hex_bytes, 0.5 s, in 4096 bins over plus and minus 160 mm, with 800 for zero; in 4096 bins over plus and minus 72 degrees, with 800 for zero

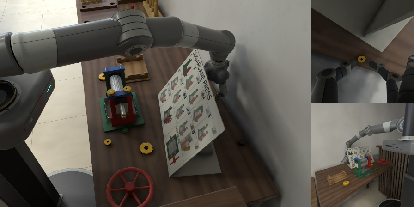R 262 792 818, 9 99 9, -57 -3 82, 37, tips 0 -31 175, 30 125 157, 0 29 178, -30 123 158. Base. Camera 845, 0 73 69, 100 0 0

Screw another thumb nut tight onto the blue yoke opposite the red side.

8107FB9258067FF832C10800800800800800800800800800800800800800800800
